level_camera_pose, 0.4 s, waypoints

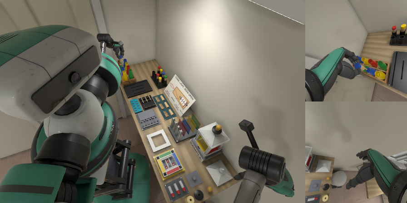R 326 509 105, 0 100 0, 100 0 -3, 96, tips 15 -12 123, 21 106 124, 4 106 125, -13 107 122, -28 104 102. L -235 662 954, 1 100 0, -37 1 -93, 14, tips 15 -32 124, 24 -61 125, 6 -60 126, -10 -43 56, -22 -42 51. Base. Camera 894, 1 78 62, 100 -1 0
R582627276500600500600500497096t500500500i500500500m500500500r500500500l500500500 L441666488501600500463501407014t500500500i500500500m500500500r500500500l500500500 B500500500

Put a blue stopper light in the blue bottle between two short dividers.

L441677489501600500463501407000t500489497i499505499m499506498r499500500
